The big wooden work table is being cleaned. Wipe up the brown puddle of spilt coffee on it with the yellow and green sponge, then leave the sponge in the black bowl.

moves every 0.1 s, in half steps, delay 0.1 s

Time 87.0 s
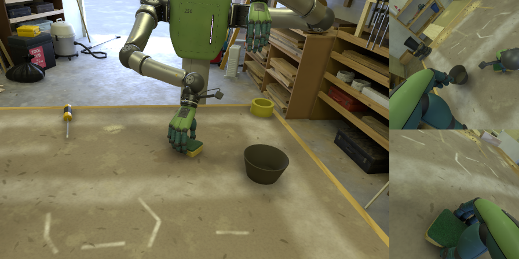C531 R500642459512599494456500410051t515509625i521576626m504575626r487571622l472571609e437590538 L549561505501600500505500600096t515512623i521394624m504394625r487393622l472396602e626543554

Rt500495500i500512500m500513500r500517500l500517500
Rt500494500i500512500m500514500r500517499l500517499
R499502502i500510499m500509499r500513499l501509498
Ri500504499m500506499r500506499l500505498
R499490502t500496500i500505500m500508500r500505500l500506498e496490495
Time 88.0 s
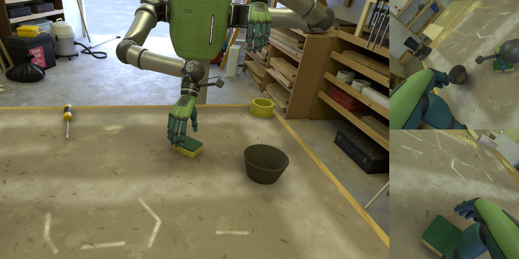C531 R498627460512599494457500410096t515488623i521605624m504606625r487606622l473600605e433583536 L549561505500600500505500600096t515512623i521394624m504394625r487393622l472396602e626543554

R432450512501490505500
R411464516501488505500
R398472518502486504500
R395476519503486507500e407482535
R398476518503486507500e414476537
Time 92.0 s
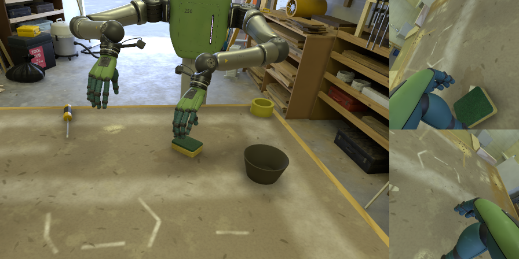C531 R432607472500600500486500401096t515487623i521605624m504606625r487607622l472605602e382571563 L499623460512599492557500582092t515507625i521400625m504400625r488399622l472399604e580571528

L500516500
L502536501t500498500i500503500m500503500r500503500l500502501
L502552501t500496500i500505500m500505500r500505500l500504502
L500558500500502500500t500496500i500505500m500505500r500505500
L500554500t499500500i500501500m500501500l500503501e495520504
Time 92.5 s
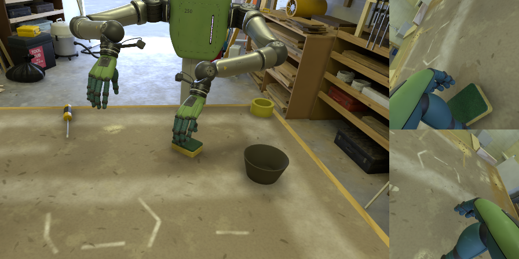C531 R432607472500600500486500401096t515487623i521605624m504606625r487607622l472605602e382571563 L499633460512599492558500582084t515503625i521404625m504404625r488404622l472402606e579576529

L500542500t500495501i500503501m500502500
L501522498t500499500i500501500m500501500
Lt500498500i500502500
Lt500494500i500503500m500502500
Lt500501500i500501500r500502500l501509503
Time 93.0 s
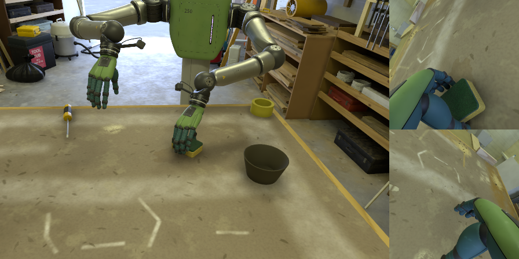C531 R432607472500600500486500401096t515487623i521605624m504606625r487607622l472605602e382571563 L499639460512599492558500581078t515500625i521407626m504406625r488405622l472404606e578578529

Lt500496499i500506500m500507500r500508500l501512503
Lt500492499i500510500m500512500r500512500
Lm500510500r500510500
Lt500496500i500503500m500505500r500505500
Lt500496500i500502500m500502500r500502500
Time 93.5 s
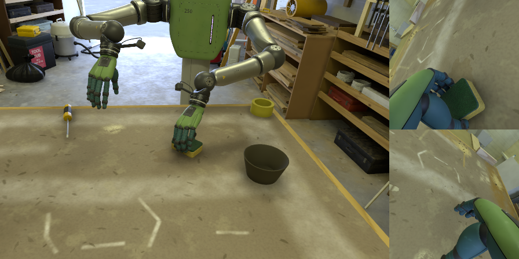C531 R432607472500600500486500401096t515487623i521605624m504606625r487607622l472605602e382571563 L499639460512599492558500581061t515492624i521416626m504417625r488417622l473416609e578578529

Lt500495500r500505500l500503500
Lt500490500i500504500m500503500
Lt500486499i500507499m500504499l500504500
Lt500486499i500507499m500505499r500504500
Li500507499m500505499r500505500l500504500
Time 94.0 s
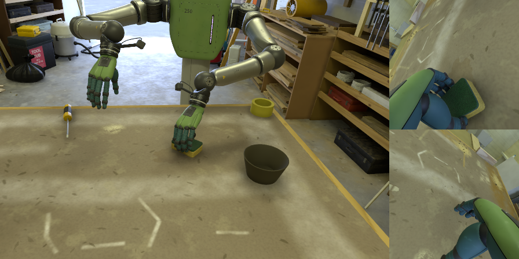C531 R432607472500600500486500401096t515487623i521605624m504606625r487607622l472605602e382571563 L499639460512599492558500581050t516485624i521420625m504419625r488420622l473420609e578578529

Lt500493499m500505500r500506500l500504500
Lt500495500i500504500r500506500l500504500
Lt500497500l500503500
Lt500497500r500504500
Lt500497500i500502500
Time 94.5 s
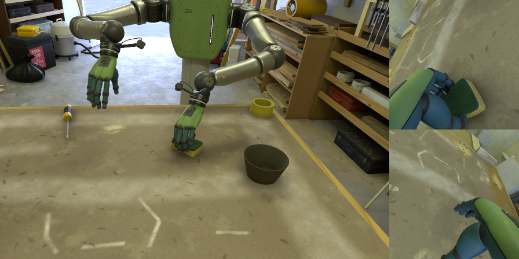C531 R432607472500600500486500401096t515487623i521605624m504606625r487607622l472605602e382571563 L499639460512599492558500581048t516486625i521422625m504423625r487425622l473425609e578578529

L503496499t499498500l500501500
L508480498i500501500
L519464493
L539448482
L560440471
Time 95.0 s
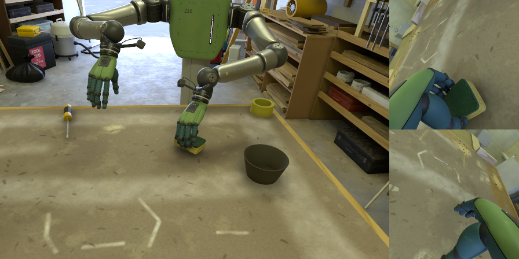C531 R432607472500600500486500401096t515487623i521605624m504606625r487607622l472605602e382571563 L504632458512599492558500581051t516488625i521421625m504423625r487426622l473426609e582575529

L576438464t500496500
L581442463e544466508
L589450458e543470510
L592462455500498500500e538480511
L594474456e533488511
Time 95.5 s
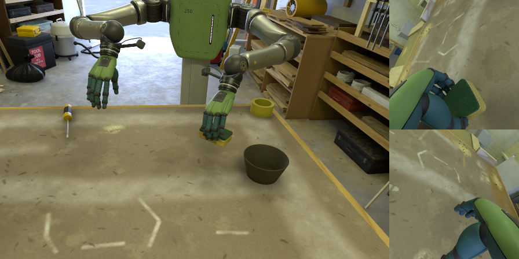C531 R432607472500600500486500401096t515487623i521605624m504606625r487607622l472605602e382571563 L527618447512599492558500582052t516489625i521421625m504423625r487426622l473426609e593567531

L597482456m500501500e529492510
L598490454e521496508
L595496455e513498506
L591496457
L584496462
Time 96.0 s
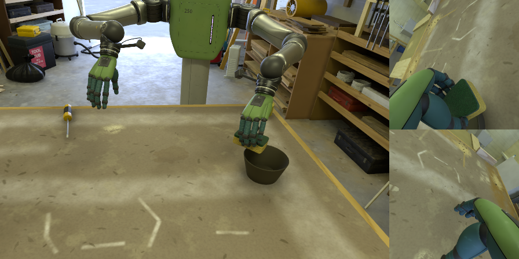C531 R432607472500600500486500401096t515487623i521605624m504606625r487607622l472605602e382571563 L553615435512599492557500582052t516489625i521421625m504423625r487426622l473426609e598566533

L561498472
L539500482
L517498491
hold
hold
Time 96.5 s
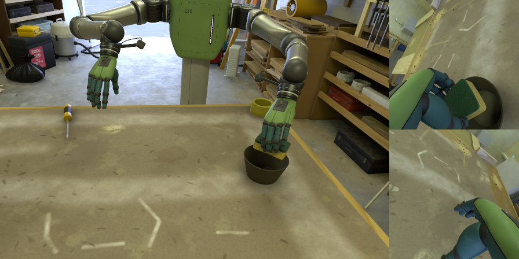C531 R432607472500600500486500401096t515487623i521605624m504606625r487607622l472605602e382571563 L562614431512599492557500582052t516489625i521421625m504423625r487426622l473426609e597566533

L500500500
L500506500
L495520504
L493536508
L493546508
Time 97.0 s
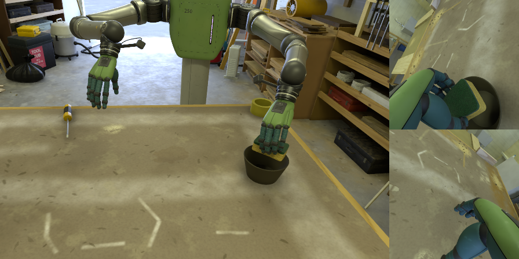C531 R432607472500600500486500401096t515487623i521605624m504606625r487607622l472605602e382571563 L562618431512599492557500582052t516489625i521421625m504423625r487426622l473426609e597568533

L493550508
L495548504
L499544502
L500538500
L500532500e496508500
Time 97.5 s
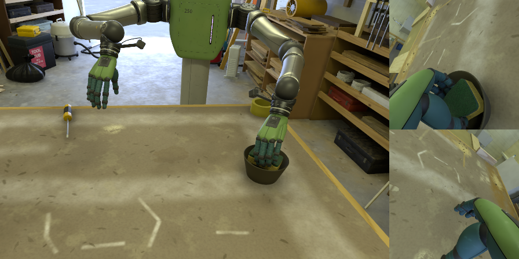C531 R432607472500600500486500401096t515487623i521605624m504606625r487607622l472605602e382571563 L561631432512599492557500582052t516489625i521421625m504423625r487426622l473426609e596574534

L500518500
hold
hold
Lt499496500i500501500m500501500
Lt499499500i500498500m500497500r500497500l500497501
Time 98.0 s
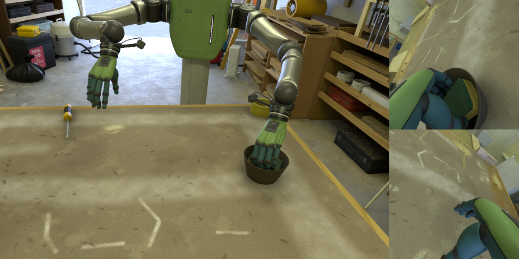C531 R432607472500600500486500401096t515487623i521605624m504606625r487607622l472605602e382571563 L561633432512599492557500582052t516489625i521421625m504423625r487426622l473426609e595575534

Lt499503500i500493500m500492500r500490500l500487501
Lt499505500i500491500m500490500r500487499l500485500
Li500493500m500492500r500488499l501491499
Lt500503499m500496500r500493499l500495499
L500496500r500498500
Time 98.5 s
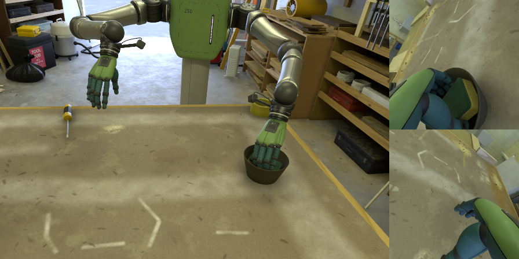C531 R432607472500600500486500401096t515487623i521605624m504606625r487607622l472605602e382571563 L561633432512599492557500582068t515494625i521412625m504412625r487411621l473412609e596575534

L500482500
L498464499
L498450499
L500438500t500503501i500497500m500497500r500497500l500495498
L502426501t500508501i500491500m500491500r500491500l500492497
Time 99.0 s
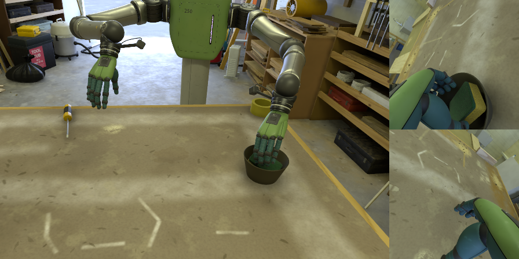C531 R432607472500600500486500401096t515487623i521605624m504606625r487607622l472605602e382571563 L561623432512599492557500582070t515496624i521411625m504411625r487410622l473411609e597570534

L500418500t500513500i500490501m500486500r500489500l500490496
L500412500t500513498i500487499m500486500r500489500l499487494
L500418500r500492500l499492496e504456498
L500440500r500494500l499495497
L500462500l500498499
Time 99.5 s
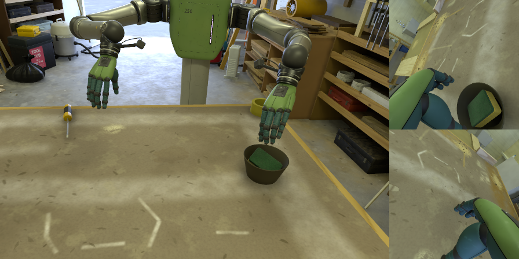C531 R432607472500600500486500401096t515487623i521605624m504606625r487607622l472605602e382571563 L561601432512599492557500582096t515511623i521396625m504394626r487395622l472397603e599560533

L500482500
L500494500
hold
hold
hold
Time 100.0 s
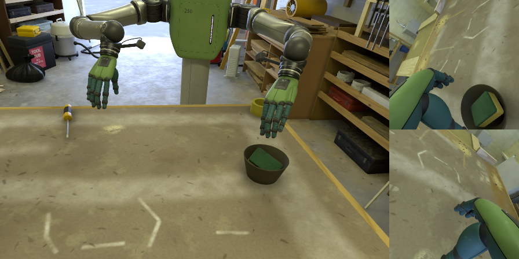C531 R432607472500600500486500401096t515487623i521605624m504606625r487607622l472605602e382571563 L561599432512599492557500582096t515512623i521396625m504394626r487393622l472396602e599559533

hold
hold
hold
hold
hold
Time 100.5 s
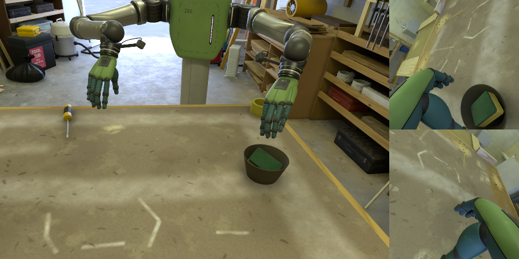C531 R432607472500600500486500401096t515487623i521605624m504606625r487607622l472605602e382571563 L561599432512599492557500582096t515512623i521396625m504394626r487393622l472396602e599559533

hold
hold
hold
hold
hold
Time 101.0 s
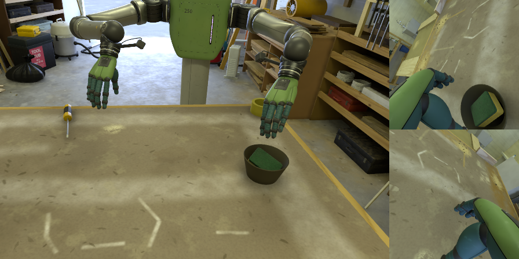C531 R432607472500600500486500401096t515487623i521605624m504606625r487607622l472605602e382571563 L561599432512599492557500582096t515512623i521396625m504394626r487393622l472396602e599559533

hold
hold
hold
hold
hold
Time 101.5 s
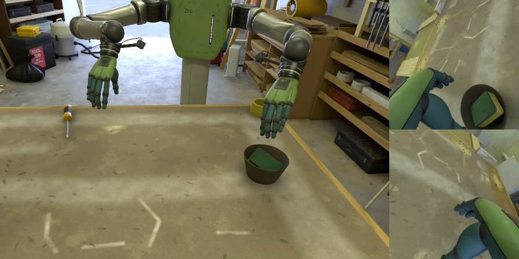C531 R432607472500600500486500401096t515487623i521605624m504606625r487607622l472605602e382571563 L561599432512599492557500582096t515512623i521396625m504394626r487393622l472396602e599559533

done
